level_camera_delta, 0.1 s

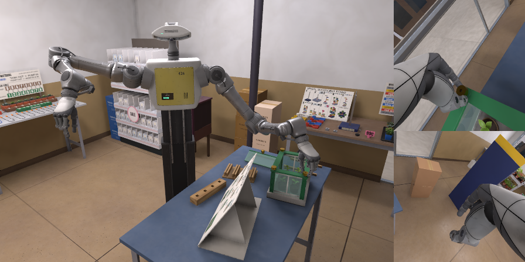R -547 411 1049, 0 100 0, -12 0 -99, 21, tips 14 24 134, 17 77 136, 7 47 80, -11 43 71. L 513 669 1109, 1 100 1, -45 0 89, 8, tips 16 -33 134, 17 -67 136, 7 -47 75, -11 -43 66. Base. Camera 851, -1 37 93, 100 2 0

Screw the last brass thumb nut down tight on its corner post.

R501500500500500500499t500500500i500500500m500500500r500500500 L501500501501551501492t502481493i503520493m500500498r500499497 B500500500
